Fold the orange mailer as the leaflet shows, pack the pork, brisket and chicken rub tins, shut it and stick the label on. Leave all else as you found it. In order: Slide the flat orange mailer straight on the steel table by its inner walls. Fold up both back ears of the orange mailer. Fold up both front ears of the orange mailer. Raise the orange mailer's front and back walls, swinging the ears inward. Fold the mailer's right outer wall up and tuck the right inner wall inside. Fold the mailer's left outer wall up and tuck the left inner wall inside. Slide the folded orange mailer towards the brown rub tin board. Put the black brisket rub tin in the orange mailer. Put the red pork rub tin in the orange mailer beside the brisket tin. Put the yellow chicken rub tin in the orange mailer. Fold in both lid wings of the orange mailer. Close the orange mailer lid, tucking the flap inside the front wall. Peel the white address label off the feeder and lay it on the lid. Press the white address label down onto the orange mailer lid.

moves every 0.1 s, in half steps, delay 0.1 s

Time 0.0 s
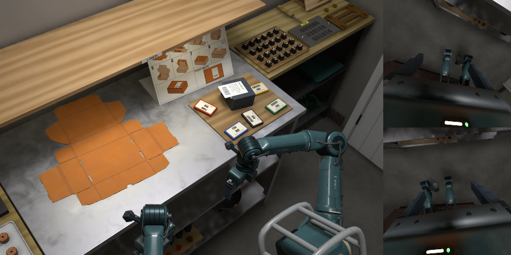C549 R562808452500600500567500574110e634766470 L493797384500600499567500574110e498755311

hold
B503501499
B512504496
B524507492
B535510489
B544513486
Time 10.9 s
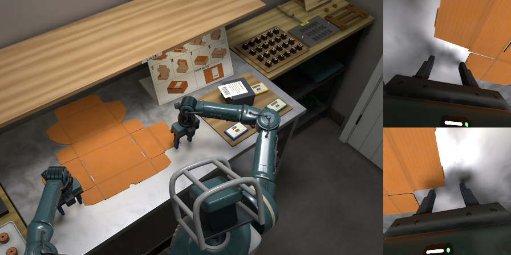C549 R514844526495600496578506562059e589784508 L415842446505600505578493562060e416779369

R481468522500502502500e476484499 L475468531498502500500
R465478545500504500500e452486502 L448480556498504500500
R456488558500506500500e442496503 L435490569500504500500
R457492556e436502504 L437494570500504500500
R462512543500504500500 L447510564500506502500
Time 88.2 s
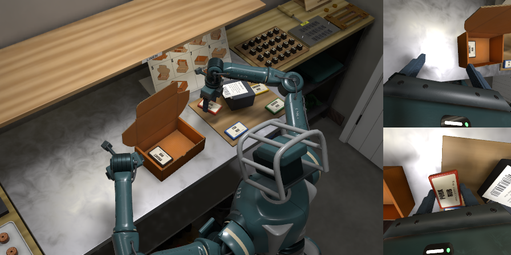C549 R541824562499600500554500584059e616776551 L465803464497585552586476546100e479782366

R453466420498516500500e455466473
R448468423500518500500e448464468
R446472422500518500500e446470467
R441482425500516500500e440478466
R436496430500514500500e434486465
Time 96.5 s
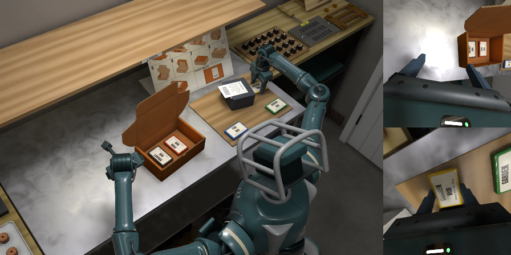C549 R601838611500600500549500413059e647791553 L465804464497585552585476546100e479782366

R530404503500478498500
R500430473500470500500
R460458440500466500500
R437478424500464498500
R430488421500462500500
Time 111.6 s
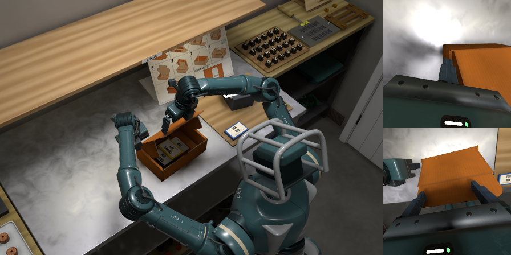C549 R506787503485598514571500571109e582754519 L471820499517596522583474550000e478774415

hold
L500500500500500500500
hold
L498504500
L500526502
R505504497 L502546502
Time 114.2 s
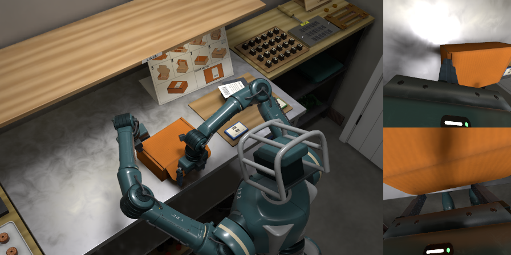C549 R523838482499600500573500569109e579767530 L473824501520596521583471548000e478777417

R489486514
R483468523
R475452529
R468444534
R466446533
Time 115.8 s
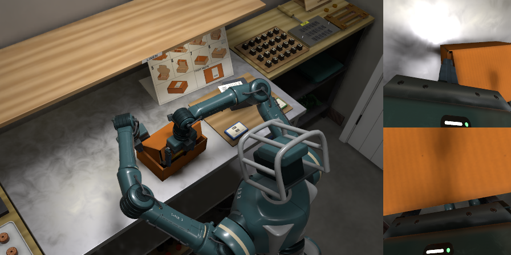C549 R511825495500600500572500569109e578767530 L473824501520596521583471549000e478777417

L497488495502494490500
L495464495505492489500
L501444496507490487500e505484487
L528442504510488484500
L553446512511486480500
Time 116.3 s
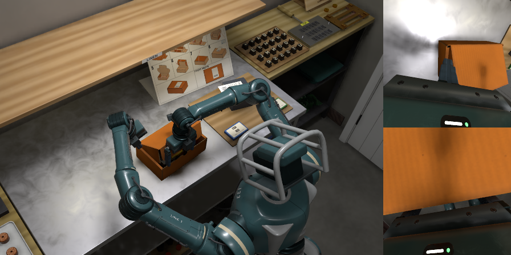C549 R511825495500600500573500569109e578767530 L473816500528592527576461553000e478776414

L562476514507492485500
L557510511
L536532504
R500502498 L517540498
R506492491 L506536499
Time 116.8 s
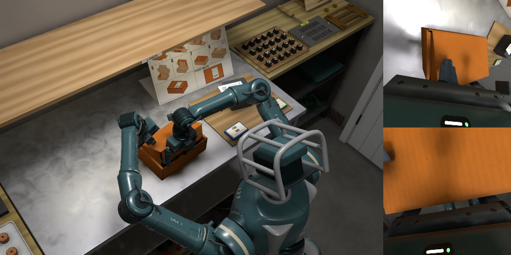C549 R511825495500600500573500569109e578767530 L486814502534588533570453554000e477775411

R520482484 L502520502
R545478490 L502520498e499500496
R565480504 L503532497
R573474531 L500538498
R568466546e574488535 L500536502
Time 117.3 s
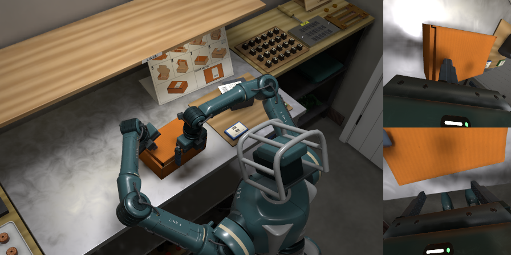C549 R522820494499600500573500569109e585763532 L487821501534588532569453554000e476776409

R542476534 L498524502
R513492513
R500500502
hold
R505500505 L496504499
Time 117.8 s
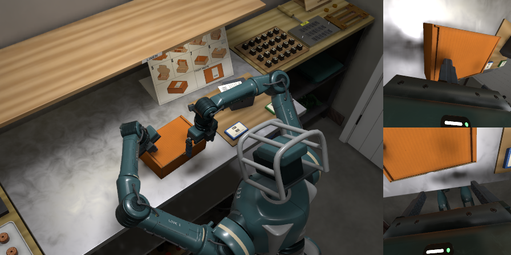C549 R530816500500600500573500569109e595762537 L487823501534588533569452554000e475778409

R529494533 L496470499
R555486564 L496430499
R568482579e586514538 L502422500
R570482579500496500500e589518532 L502442500
R570484579e586524528 L498472500
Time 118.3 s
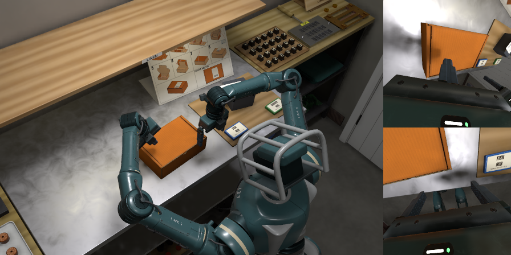C549 R542813514499600500573501569109e608764543 L487811501534588532570453554000e477774410

R570484579500496498500e583530525 L498490500
R570484579500496498500e578532520
R569484577500496498500e573532512
R568484579500496500500e570532508
R568484579500496500500
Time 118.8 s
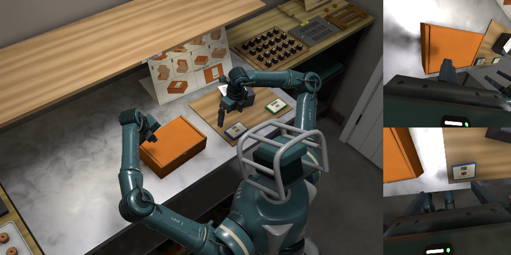C549 R561808535500600499570501572109e631772549 L487808501534588532570453554000e478773411

R568482579500496498500
R567484577500496498500
R554486561502496500500
R539490544502496500500
R519496523
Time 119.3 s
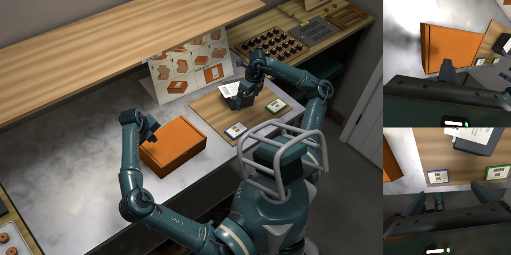C549 R579804554499600499567501575109e646782550 L487808501534588532570453554000e478773411

hold
R500500500500500498500
hold
B500500499
B499497491
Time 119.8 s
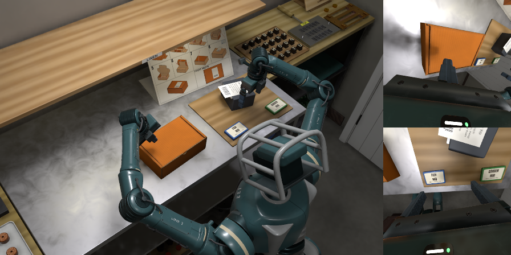C549 R580804556500600500566500575109e647783550 L487808501534588532570453554000e478773411

B496490475
B493483458
B491478446
B490476438
L500500500500498500500 B489475436
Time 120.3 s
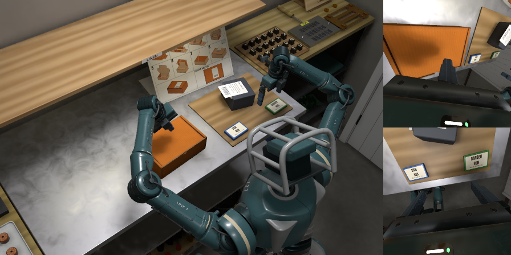C549 R605804560500600500576500565109e667783546 L505808519539588527576453544000e483773427

L500500500 B490477440
B491480448
B494485461
B497492479
hold
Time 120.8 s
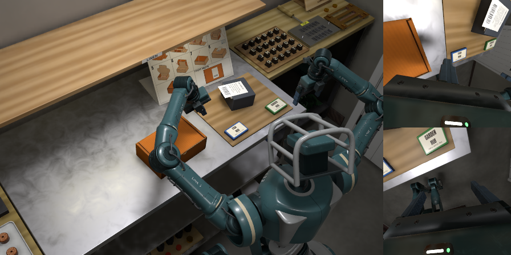C549 R641804560499600500587501549109e701783533 L535808539543588520583453529000e497773455

hold
hold
hold
hold
L509514541509494488526
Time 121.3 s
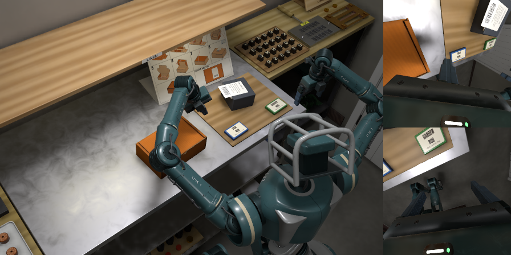C549 R641804560500600500587500549109e703783532 L535808539543588520583453529000e497773456

L520526583520488476500
L525532598523488472500
L525528598523486472500
L525522598523486472500
L525518600523486472500e522548550
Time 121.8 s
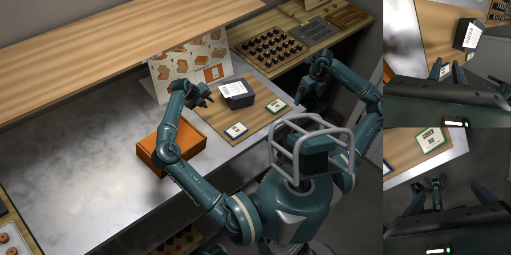C549 R641804559500600500587500549109e703783532 L541815561558572538568431527026e498783465

L525518600525486473500
L524522592522486474500
L523532563514492483500
L520538529
L512524509
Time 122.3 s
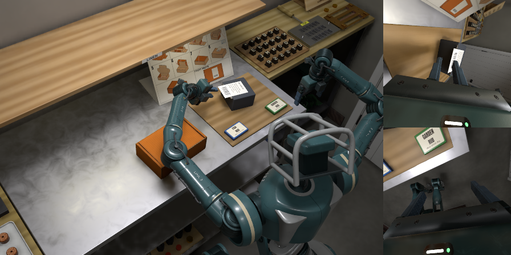C549 R641804560500600500587500549109e703783532 L547822582566552554549415520026e505797478

hold
hold
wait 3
L498500500
hold
hold
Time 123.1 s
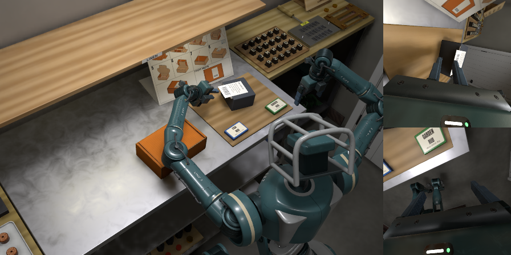C549 R641804560500600500587500549109e703783532 L548824583566552555549415520026e505799478

hold
L520500504
L537498510
L546494513
L541494511
L523498507
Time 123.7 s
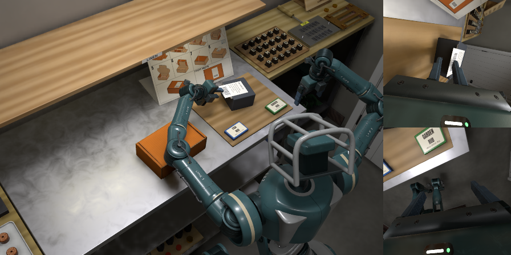C549 R641804560500600500587500549109e703783532 L555823585566552555549415520026e508799481

L507500504
hold
L500498500500500498474
hold
hold
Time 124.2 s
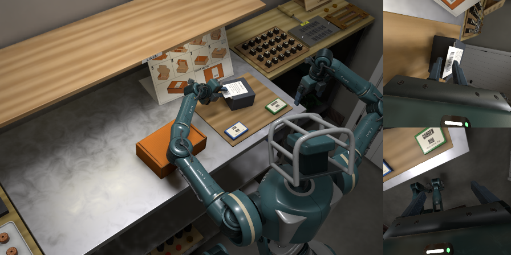C549 R641804560500600500587500549109e703783532 L558823586566551555549415520025e510799482

hold
L500502500
hold
L498524498497502505500
L498520498
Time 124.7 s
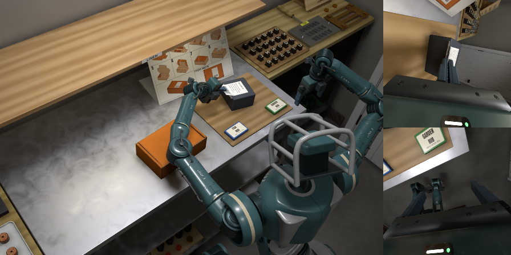C549 R641804559500600500587500549109e703783532 L558820586567548556547414519001e509798482

L498514500
L500496500
L504476501
L511442505e526456510
L515420505
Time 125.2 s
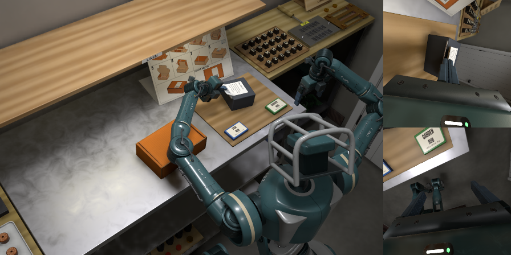C549 R641804560500600500587500549109e703783532 L559818586567550555548415519000e511796482

L495440497
L464470486
L447484482
L449484480500498500500
L453484481500486500500
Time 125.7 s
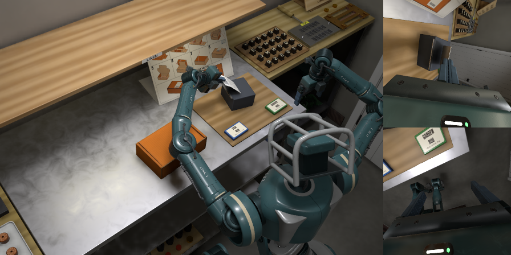C549 R641804560500600500587500549109e703783532 L554804584566551555549415520000e511789481

L451484479502474500500
L455488471502466500500
L458490466502464498500
L462492461502462498500e470442425
L465496457500462500500
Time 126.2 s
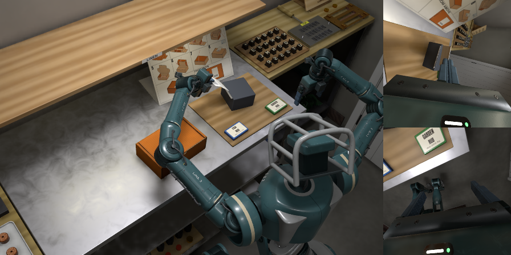C549 R641804560500600500587500549109e703783532 L541801577551550570543415530000e499782466

L469498454500462500500
L472502453502462498500
L476502453502464498500
L478502454500464500500
L480502463498472500500e579418469
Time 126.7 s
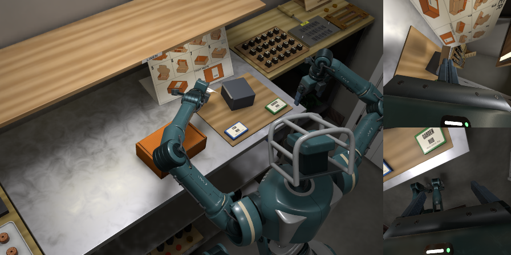C549 R641804559500600500587500549109e703783532 L532800565523548584529414542000e503759447

L485502474498480500500e544460479
L488508481498486500500e518484486
L494506482498486498500e507492487
L494502482500486498500e501494486
L489504475500480500500e482506480
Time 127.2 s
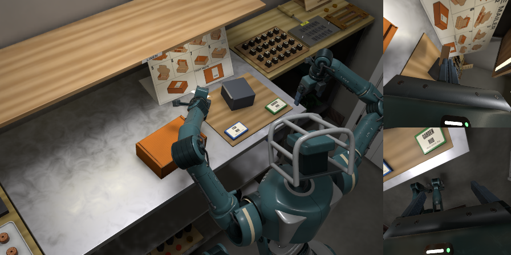C549 R641804560500600500587500549109e703783532 L528801557506549587520414547000e515747441

L484506462500470500500e457522474
L480504452502462498500e450530474
L478502450504460499500e459528481
L480506450502460500500e472524489
L481508449500462500500e478520497
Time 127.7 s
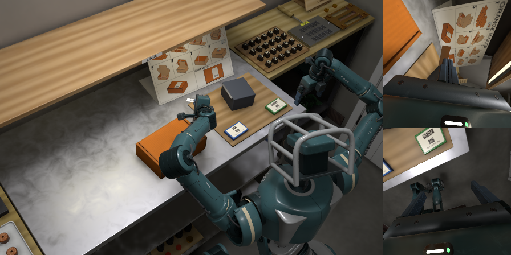C549 R641804559500600500587500549109e703783532 L524802547481547586506413549000e505752435

L481508449500462500500e483516502
L481508449502460500500e486516509
L481508449502460500500e495510513
L481508449500460500500
L481508449500460500500
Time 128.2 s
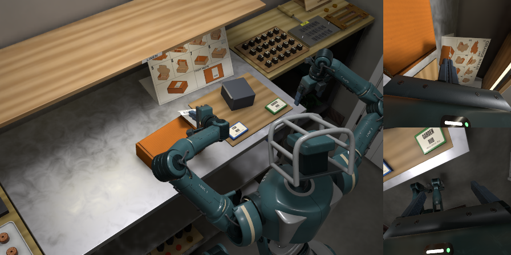C549 R641804560500600500587500549109e703783532 L519804532451546574488412546000e501757436

L481508449502460500500
L481508449502460500500
L481508449500462498500
L484508453500468498500e519486506
L488506464500480500500
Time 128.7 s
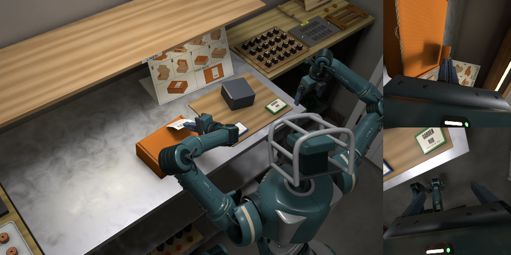C549 R641804560500600500587500549109e703783532 L514806518428545552472412537000e506753439

L493502478
L496502491500498500500
L498502498500498500500
hold
hold
